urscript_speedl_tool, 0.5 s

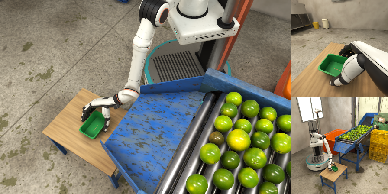R -281 1096 551, -34 78 -52, -89 -9 45, 114, tips 22 -2 176, 30 133 178, 6 132 178, -18 133 173, -40 138 151. Camera 1139, 0 83 55, 100 0 0

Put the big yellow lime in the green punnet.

speedl(in_tool([-0.001, -0.001, -0.048, 0.00, 0.00, -0.02]), a=5)
rq_move(45)
set_thumb([0.001, 0.002, 0.000])
set_index([0.000, 0.000, 0.000])
set_middle([0.000, 0.000, 0.000])
set_ring([0.000, 0.000, 0.000])
set_little([0.001, -0.007, 0.003])
